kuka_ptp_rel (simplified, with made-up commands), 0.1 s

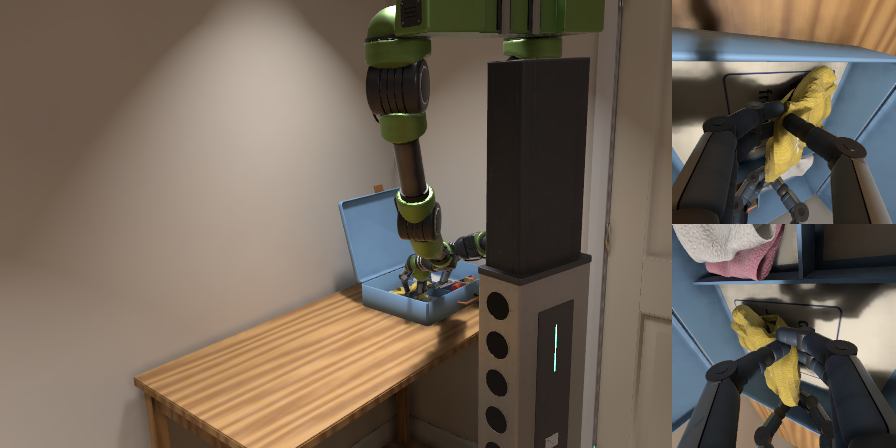R joints 21 -6 77 81 -35 96, 527 -269 74, 44 25 -86, -87 -11 -47, 0, tips 0 -2 140, 12 1 142, -12 11 146. L joints -56 20 44 -82 -55 -62, 509 -157 74, 49 -8 -87, 86 20 47, 0, tips 0 7 141, 12 -8 144, -12 -10 145. Torso joints 818. Base. Camera -940 1065 782, 81 -53 -24, -56 -83 -5

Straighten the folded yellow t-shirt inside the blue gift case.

R: PTP_REL {A1 0.10, A2 0.39, A3 -1.44, A4 0.79, A5 0.09, A6 -1.23}
R: GRIP(0.3)
L: PTP_REL {A1 0.13, A2 0.59, A3 -1.64, A4 0.04, A5 0.86, A6 0.46}
